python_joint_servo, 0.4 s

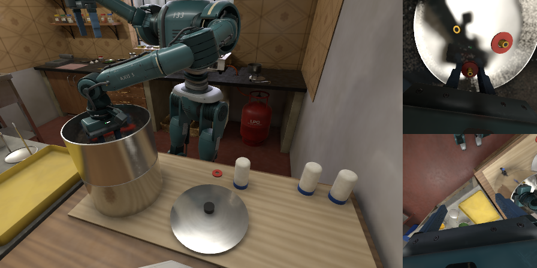R joints 125 30 -96 97 -58 98 -112, 405 -99 475, 0 0 -100, 0 100 0, 110. L joints 87 28 -105 77 91 -73 -44, 536 157 161, 0 0 -100, 100 -5 0, 36. Torso joints 497. Base. Camera 730 724 542, -62 -57 -53, -67 74 -2
right.servo_j([2.187, 0.523, -1.672, 1.698, -1.015, 1.710, -1.953])
right.gripper.move(0.110)
left.servo_j([1.527, 0.496, -1.838, 1.348, 1.590, -1.282, -0.764])
left.gripper.move(0.036)
torso.move(0.497)
base.move(0.000, 0.000, 0.000)

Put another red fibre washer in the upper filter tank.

left.gripper.move(0.051)
